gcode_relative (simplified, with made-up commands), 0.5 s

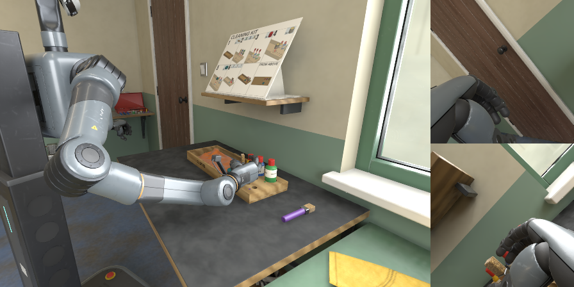R 389 -483 115, 79 61 -4, 61 -79 7, 42, tips 17 17 124, 26 76 125, 6 76 125, -13 40 67. L 432 262 94, 47 18 -86, -81 -30 -50, 25, tips 17 -26 123, 25 -67 124, 6 -67 124, -14 -67 121. Camera -308 -841 417, 79 54 -29, 56 -83 -1

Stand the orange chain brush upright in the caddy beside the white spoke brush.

T1 G91 G1 X-5.0 Y-4.0 Z36.7 A0.6 B0.0 C0.0 S39.1
T1 M100 (thumb) -0.1 1.4 0.0
T1 M100 (index) 0.2 -1.4 0.1
T1 M100 (middle) 0.0 -1.2 0.0
T1 M100 (ring) 0.1 0.0 0.9
T2 G91 G1 X0.0 Y0.0 Z0.0 A0.0 B0.0 C0.0 S24.8
